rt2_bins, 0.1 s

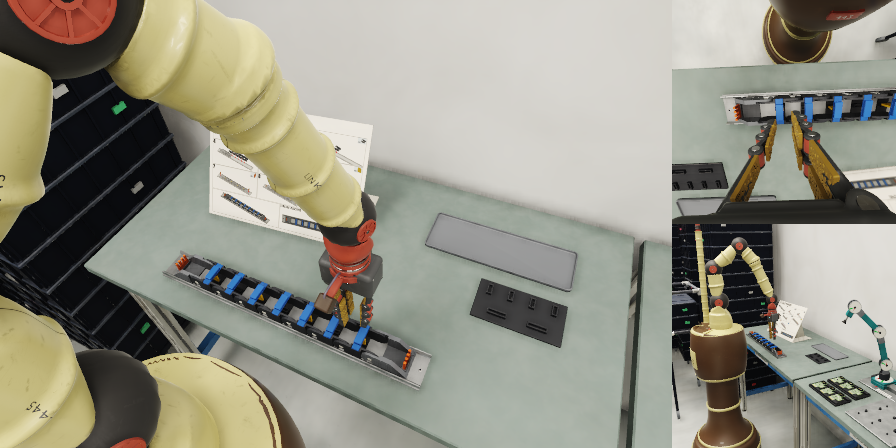R 379 -122 119, 1 0 -100, 1 100 0, 25. Base. Camera 37 -313 824, 56 35 -75, 45 -89 -8

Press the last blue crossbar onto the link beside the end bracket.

0 128 137 140 128 128 128 131 128 128 128
